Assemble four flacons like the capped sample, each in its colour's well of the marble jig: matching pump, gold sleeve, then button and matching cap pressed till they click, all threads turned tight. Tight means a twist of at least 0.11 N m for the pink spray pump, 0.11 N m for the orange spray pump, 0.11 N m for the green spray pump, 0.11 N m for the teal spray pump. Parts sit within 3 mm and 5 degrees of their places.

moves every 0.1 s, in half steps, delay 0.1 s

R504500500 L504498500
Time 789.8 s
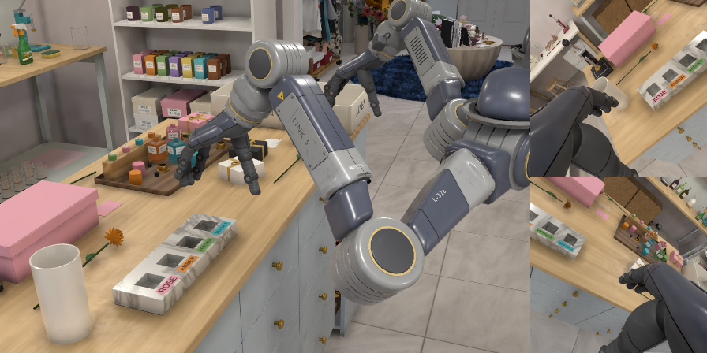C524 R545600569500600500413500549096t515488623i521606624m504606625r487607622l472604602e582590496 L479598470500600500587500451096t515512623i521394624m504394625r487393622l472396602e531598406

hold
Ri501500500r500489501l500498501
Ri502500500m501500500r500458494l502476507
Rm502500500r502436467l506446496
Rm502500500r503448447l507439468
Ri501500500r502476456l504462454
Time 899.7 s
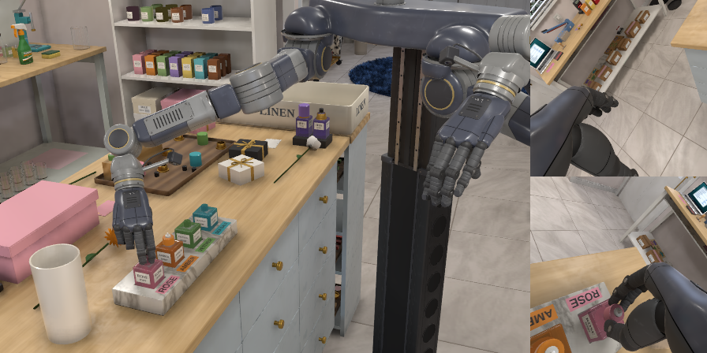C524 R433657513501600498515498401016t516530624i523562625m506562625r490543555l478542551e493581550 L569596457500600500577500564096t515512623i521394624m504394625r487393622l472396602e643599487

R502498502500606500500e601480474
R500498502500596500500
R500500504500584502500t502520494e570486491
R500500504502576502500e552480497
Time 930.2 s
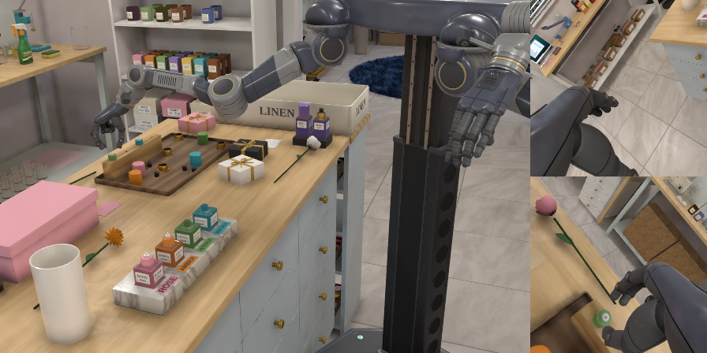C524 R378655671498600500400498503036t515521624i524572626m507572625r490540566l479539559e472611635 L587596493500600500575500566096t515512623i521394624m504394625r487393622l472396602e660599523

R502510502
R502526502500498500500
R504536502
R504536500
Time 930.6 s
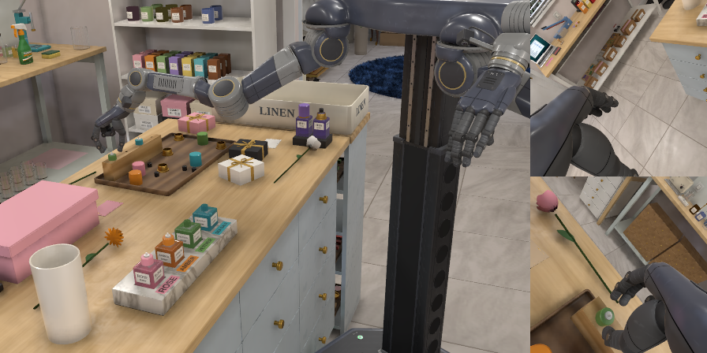C524 R378660671498600500400498503036t515521624i524572626m507572625r490540566l479539559e472613636 L587596493500600500575500566096t515512623i521394624m504394625r487393622l472396602e660599523

R502524500
hold
R502502500
R502500500
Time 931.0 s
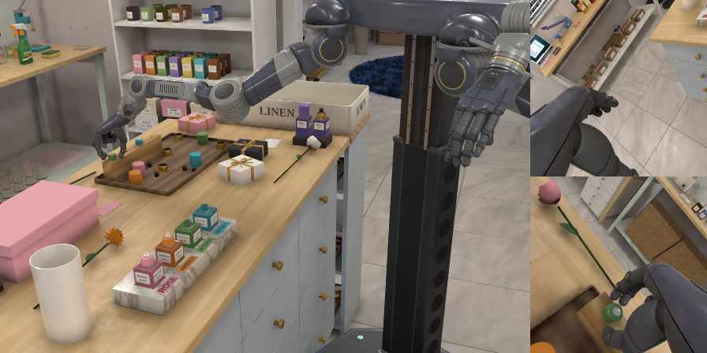C524 R378663671498600500400498503036t515521624i524572626m507572625r490540566l479539559e473614637 L587596493500600500575500566096t515512623i521394624m504394625r487393622l472396602e660599523

hold
hold
hold
R502496500
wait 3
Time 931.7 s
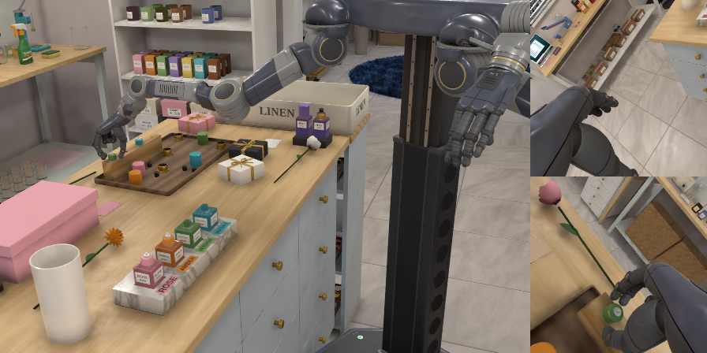C524 R378663671498600500400498503036t515521624i524572626m507572625r490540566l479539559e473614637 L587596493500600500575500566096t515512623i521394624m504394625r487393622l472396602e660599523

Rt500504500i500494499m499495500
hold
Rt500504500i500494500m500495500
Rt500504500i500496500m500495500
Ri500496500m500495500
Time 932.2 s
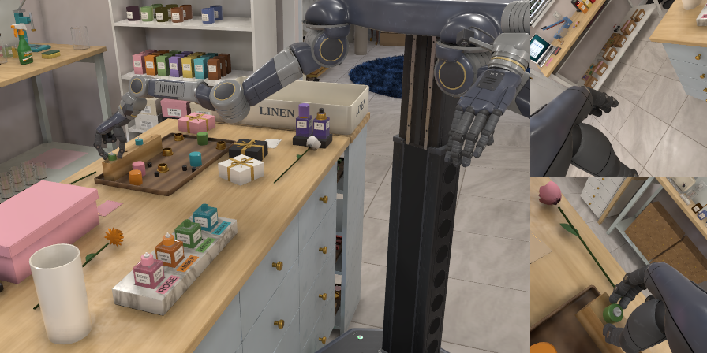C524 R378663671498600500400498503026t515525624i524566625m506567625r490540566l479539559e473614637 L587596493500600500575500566096t515512623i521394624m504394625r487393622l472396602e660599523

Rt500503500i500495500m500495500
Rt500504500i500496500m500495500
Rt500499500i500495500m500495500
Rt500503499i499498499m500498499
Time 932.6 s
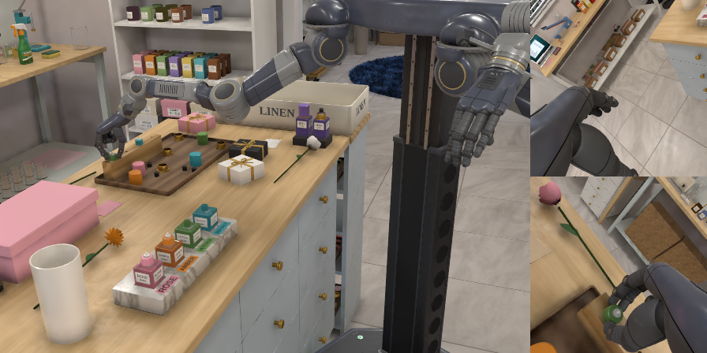C524 R378663671498600500400498503019t515528624i524562626m506562626r490540566l479539559e473614637 L587596493500600500575500566096t515512623i521394624m504394625r487393622l472396602e660599523

Rt501510497i499496498m500496497r500500498l500501498
Rt502518495i498494497m500494496r500500497l501500497
Ri499493498m500493497l501500497
R504480500i499492498r500500497l501500497
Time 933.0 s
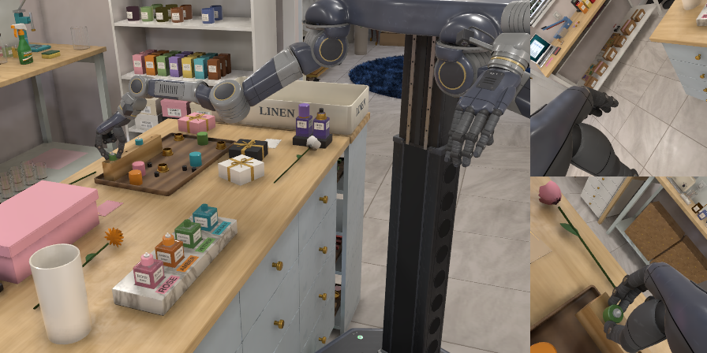C524 R378663671498600500400498503017t515529624i524561625m506561625r490540564l479539557e473614637 L587596493500600500575500566096t515512623i521394624m504394625r487393622l472396602e660599523

R502446500r500500497
R502412500t501515496m499492497l500500498e486462488
R504384500r500500497l500500498e482446486
R518392476500490500500
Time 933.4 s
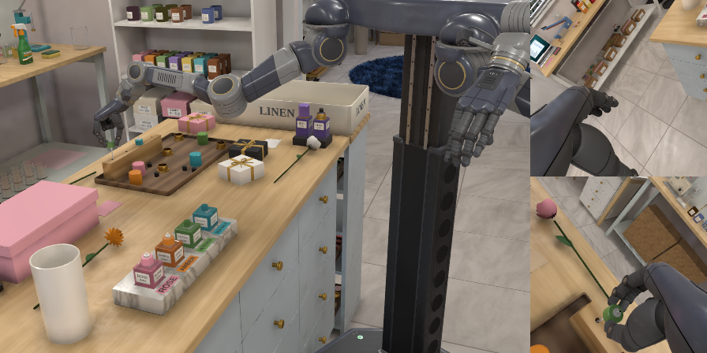C524 R378649671498600500400498502017t515529624i524561625m506561625r490540560l479539554e472610635 L587596493500600500575500566096t515512623i521394624m504394625r487393622l472396602e660599523

R543424433500474498500
R562458401500458498500r500501498l500501498
R568482387500448500500e533512433
R568496387500440500500
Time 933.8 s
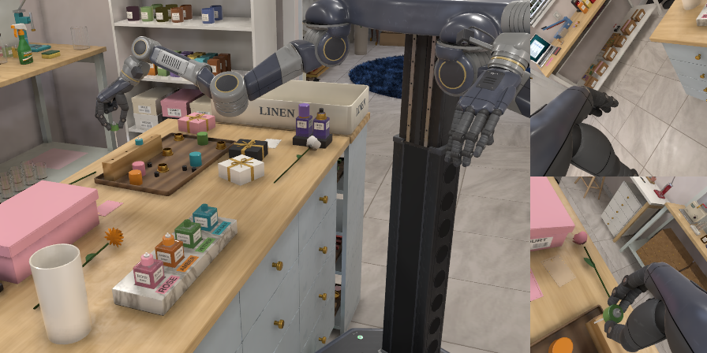C524 R388635655498600500402498480017t515529624i524561625m506561625r491541558l479540552e473606625 L587596493500600500575500566096t515512623i521394624m504394625r487393622l472396602e660599523

R568500391500434498500m500493497r499501499l500501499
R566502397500432498500
R562502401498432498500e523506470
R560502403498432498500i498492497r500501499l500501500e519500474
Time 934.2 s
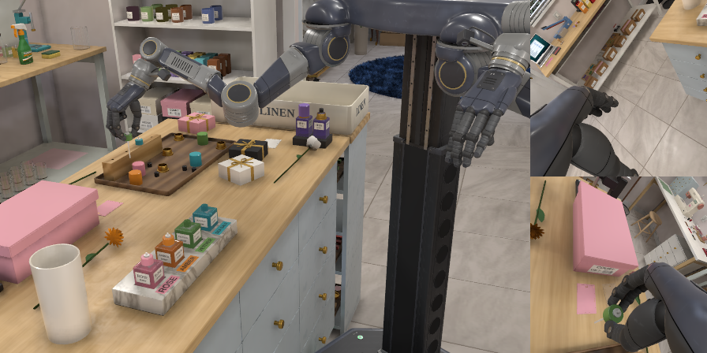C524 R402634631498600500423498436017t515529624i524561625m506561625r490542557l478541551e481609614 L587596493500600500575500566096t515512623i521394624m504394625r487393622l472396602e660599523

R558500405498430498500e516500478
R558502409500430500500e514500480
R556502409500432500500
R556502407498432498500
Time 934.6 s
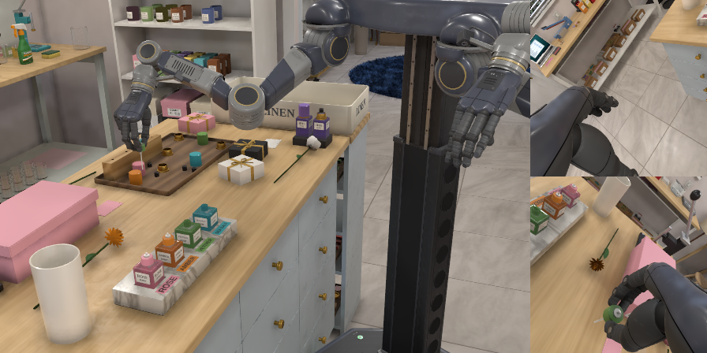C524 R415634610499600499466499406017t515529624i524561625m506561625r490542556l478542551e485609608 L587596493500600500575500566096t515512623i521394624m504394625r487393622l472396602e660599523

R558502407498432498500
R560500407500434498500
R560498403500434500500e519478468
R562498397498434500500e525454454
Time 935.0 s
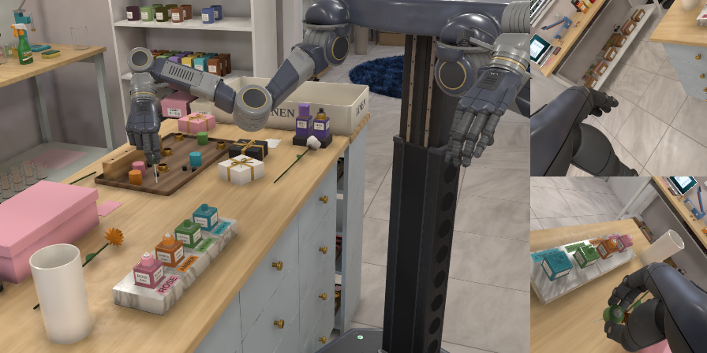C524 R428635589500600499517499401017t515529624i524561625m506561625r490542556l478542551e489609604 L587596493500600500575500566096t515512623i521394624m504394625r487393622l472396602e660599523

R568498391498436498500e527450455
R568502391500442500500e525466466
R564506397500450500500e520480478
R554514415498462500500e512488486
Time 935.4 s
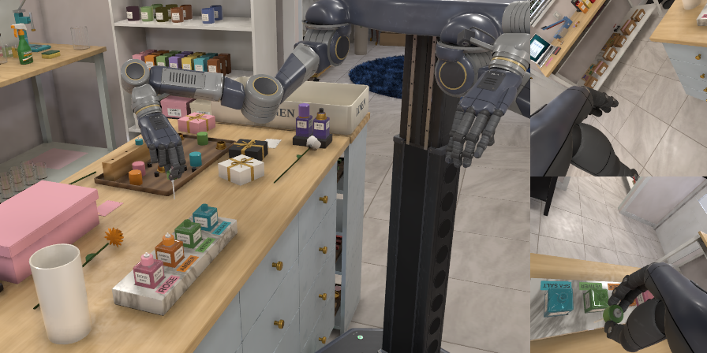C524 R443635564501600500560499420017t515529624i524561625m506561625r490542556l478542551e495601595 L587596492500600500575500566096t515512623i521394624m504394625r487393622l472396602e660599523

R537524443498476500500e508498494
R519522470498490500500e504500498
R508512492
hold
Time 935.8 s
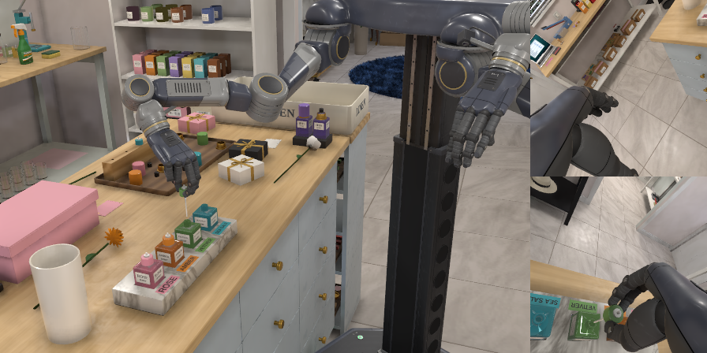C524 R450639552501600499572499431017t515529624i524561625m506561625r490542556l478542551e497599593 L587596492500600500575500566096t515512623i521394624m504394625r487393622l472396602e660599523

R500498504500500500500
R500498504
hold
hold
hold
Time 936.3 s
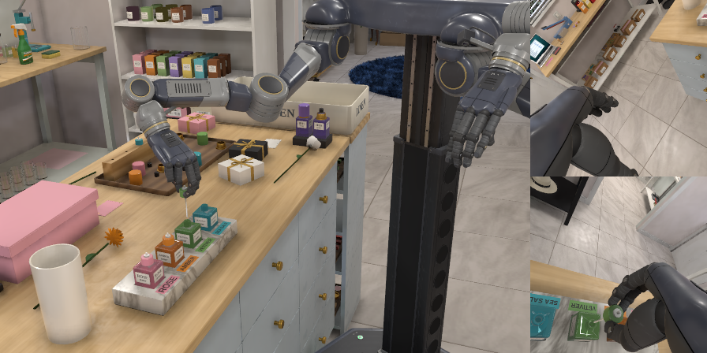C524 R450639552501600499572499431017t515529624i524561625m506561625r490542556l478542551e497599593 L587596492500600500575500566096t515512623i521394624m504394625r487393622l472396602e660599523

R500500506
hold
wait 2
R500510502
R500522500502500500500
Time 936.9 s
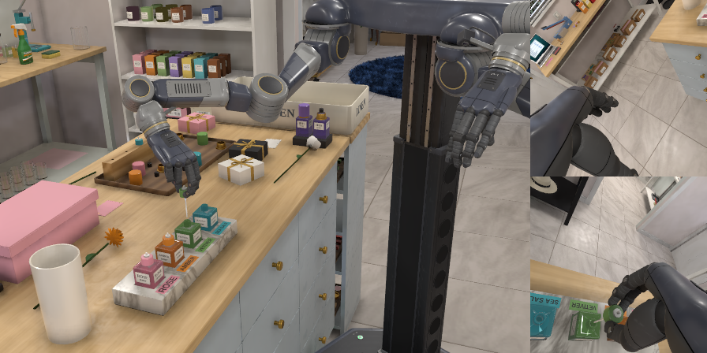C524 R450640553501600499572499431017t515529624i524561625m506561625r490542556l478542551e497600593 L587596493500600500575500566096t515512623i521394624m504394625r487393622l472396602e660599523

R500536502
R500546504
R502546504
R502540502
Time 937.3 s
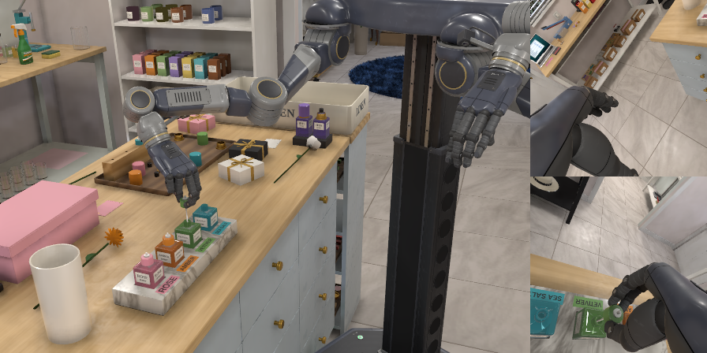C524 R449647552501600501572499431017t515529624i524561625m506561625r490542556l478542551e497603594 L587596492500600500575500566096t515512623i521394624m504394625r487393622l472396602e660599523

R500530502
R500518504
hold
R502500504
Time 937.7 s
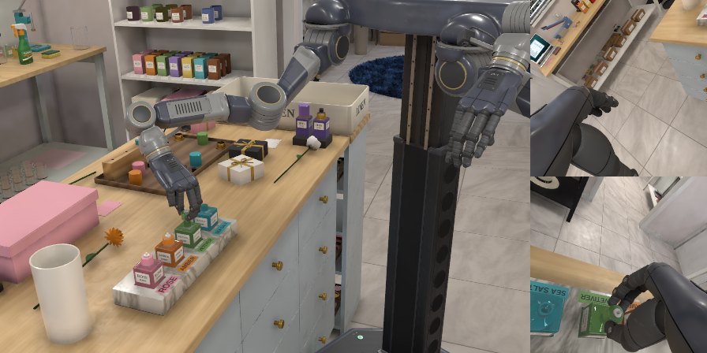C524 R450654552501600500572499431017t515529624i524561625m506561625r490542556l478542551e497606596 L587596493500600500575500566096t515512623i521394624m504394625r487393622l472396602e660599523

hold
hold
R500500502
R500502502
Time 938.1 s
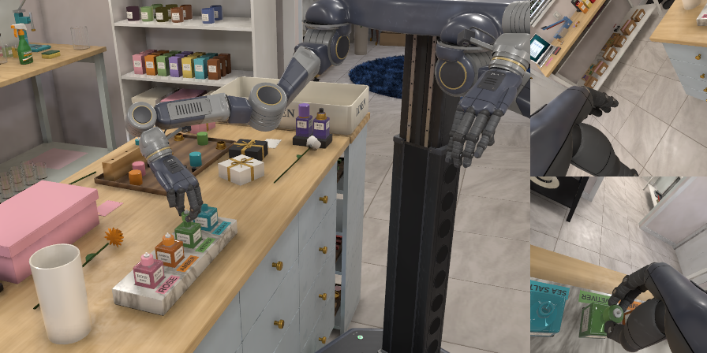C524 R450655552501600500572499431017t515529624i524561625m506561625r490542556l478542551e497606596 L587596493500600500575500566096t515512623i521394624m504394625r487393622l472396602e660599523

R502504504
R502504504
R502504504
R500506504
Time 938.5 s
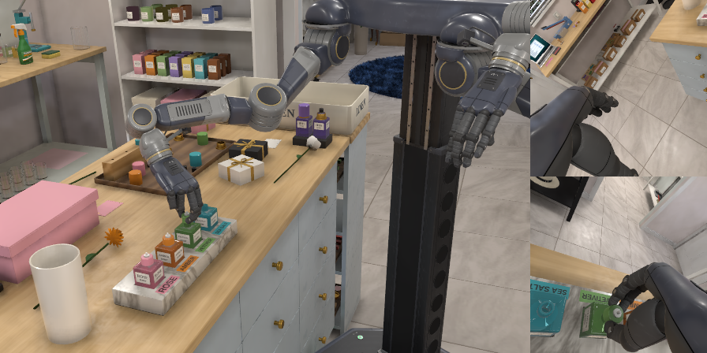C524 R450656552501600500572499431017t515529624i524561625m506561625r490542556l478542551e497606596 L587596493500600500575500566096t515512623i521394624m504394625r487393622l472396602e660599523

hold
hold
hold
R502502502t502518494m500492497r500501500
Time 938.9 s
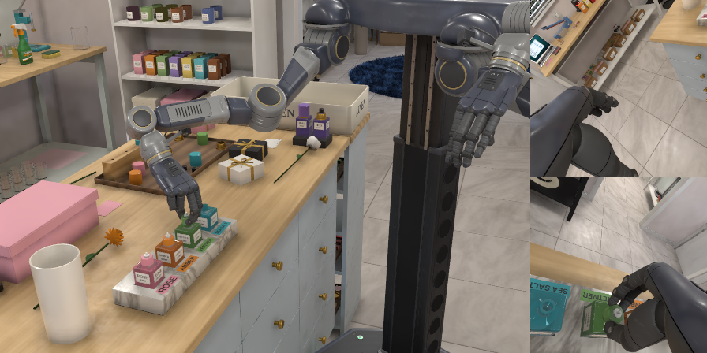C524 R450657552501600500572499431017t515529624i524561625m506561625r490542556l478542551e497607596 L587596492500600500575500566096t515512623i521394624m504394625r487393622l472396602e660599523

R502504502500506500500t502519494i498491497
R502502502500530500500
R502500504500560500500
R502500502500584502500e583536470
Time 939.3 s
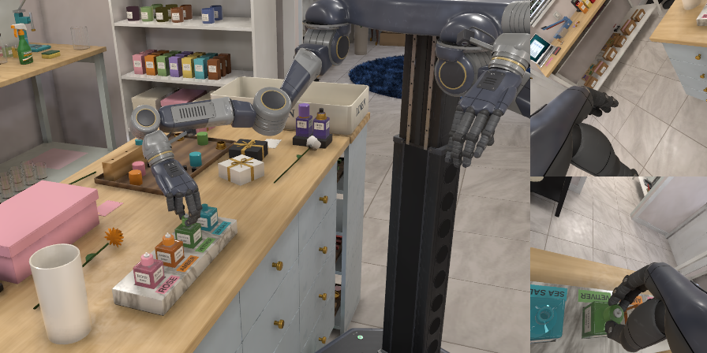C524 R450657552501600500560499420016t514529624i524561625m506561625r490543556l478542551e500609595 L587596493500600500575500566096t515512623i521394624m504394625r487393622l472396602e660599523

R502502502500598502500
R502502504500602500500e598528476
R500500502500602500500
R500502502500604500500e598516488
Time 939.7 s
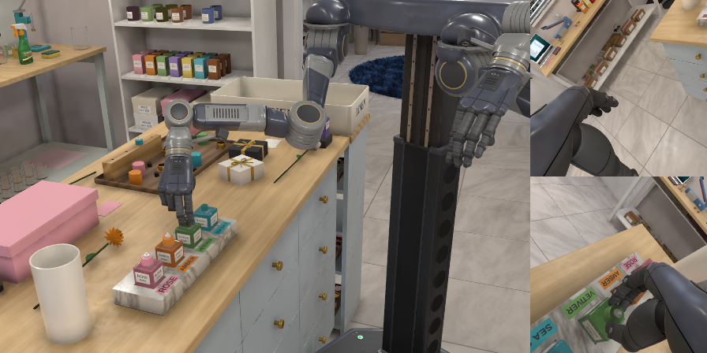C524 R450657552501600499490499401016t513530624i523561625m506562625r490543556l478542551e520616589 L587596493500600500575500566096t515512623i521394624m504394625r487393622l472396602e660599523

R500502504500604500500
R500500502502600500500
R500502502502596500500t505518494m499491496e566492497
R502502502500590500500
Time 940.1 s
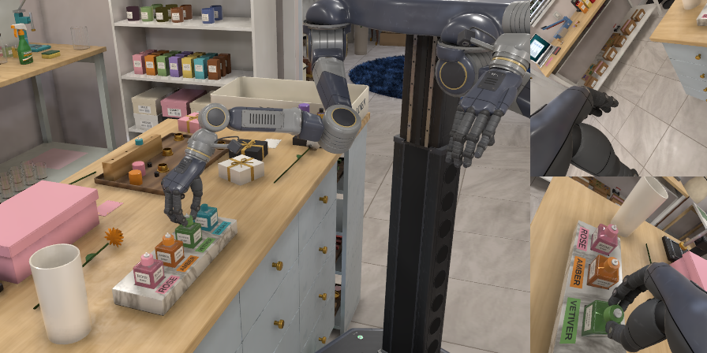C524 R450657552501600499423500436016t514530624i523561625m506562625r490543556l478542551e540619588 L587596492500600500575500566096t515512623i521394624m504394625r487393622l472396602e660599523

R502502502500584500500e532482493
R500502502502584500500
R502502500502584500500
R502502500502586500500e472480487
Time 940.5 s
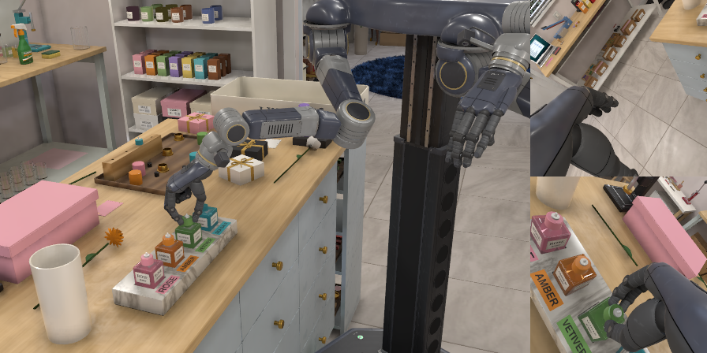C524 R450657552500600498400500496016t516530624i524562625m506561625r490543556l478542551e547615586 L587596493500600500575500566096t515512623i521394624m504394625r487393622l472396602e660599523

R500502500502592498500
R500502502500596498500
R500502502500590500500
R500502502502582500500t502517495
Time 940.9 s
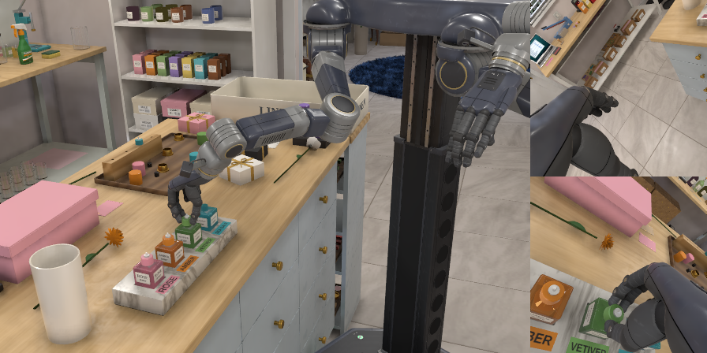C524 R450658552499600499421500561016t516530624i523562625m506561625r490543556l478542551e538610584 L587596493500600500575500566096t515512623i521394624m504394625r487393622l472396602e660599523

R500500502502552498500
R500500502500520498500
hold
R502500504
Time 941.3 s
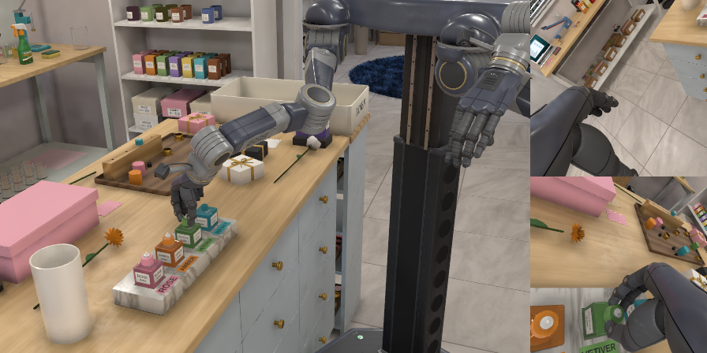C524 R449657552498600500445499583016t515530624i523561625m505561625r490543556l478542551e524604583 L587596493500600500575500566096t515512623i521394624m504394625r487393622l472396602e660599523

hold
Rt502516495i499492497m500493497
R500500502500498500500t501507498i500497499m500497499
R500500502500496500500t500499500i500501500m500501500
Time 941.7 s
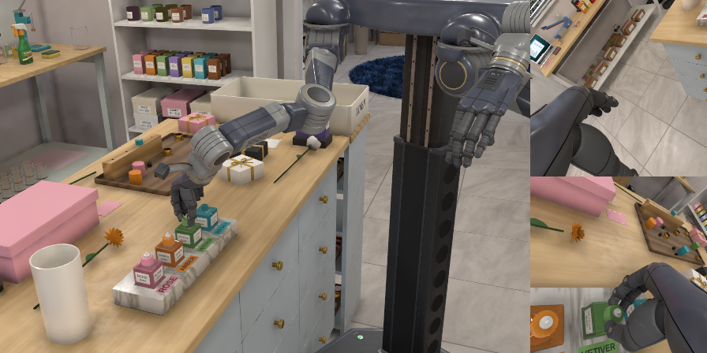C524 R449658552499600500444499583016t515530624i524561625m506561625r490543556l478542551e524604583 L587596493500600500575500566096t515512623i521394624m504394625r487393622l472396602e660599523

R502500504500492500500t500498500i500502500m500502500
R502500504500488500500t500497500i499503500m500503500
R500500502498468498500t500497500i500503500m500503500e538514499
R500500502498444498500
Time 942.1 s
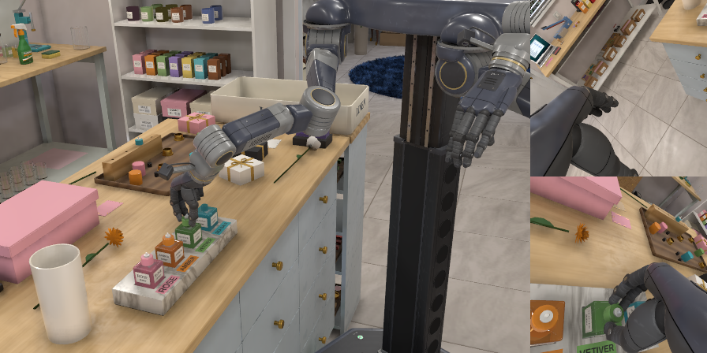C524 R449658552499600500437499578022t515527624i523564625m506564625r490543556l478542551e526605583 L587596492500600500575500566096t515512623i521394624m504394625r487393622l472396602e660599523

R502498504500422500500t500499500e580534508
R502498504500406502500i500502500m500502500r500499502l500499501
R500496504498404502500i500502500r500500504l500499503
R498498506500406502500m501502500r500500504l500499504e534534521
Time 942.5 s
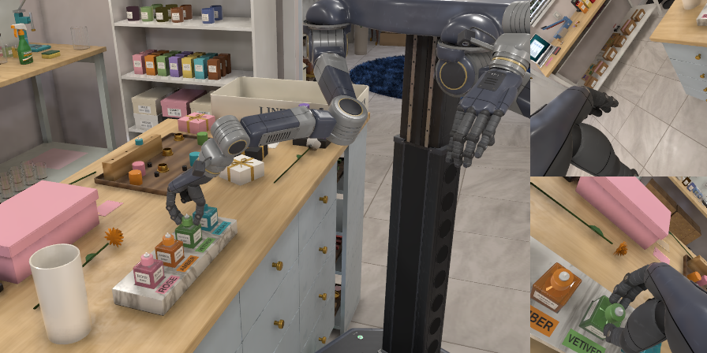C524 R450658552500600499404500526026t515525624i524567625m506567625r490542557l478541552e542612584 L587596493500600500575500566096t515512623i521394624m504394625r487393622l472396602e660599523

R498500506500408502500r500500504e501560532
R498498504500408502500e477562534
R500498504500406500500r500497504l500500502
R502498502498404500500i500501500r500498504
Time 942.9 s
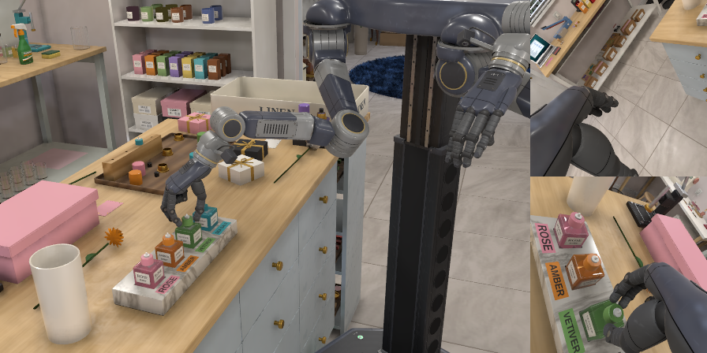C524 R449658552500600499409499458027t515525624i524568625m506568625r490542562l478541555e544623590 L587596493500600500575500566096t515512623i521394624m504394625r487393622l472396602e660599523

R502500502498402500500
R502500502498398500500r500500502l500500502
R502500504500396498500e408484502
R500500504500396498500l501498503
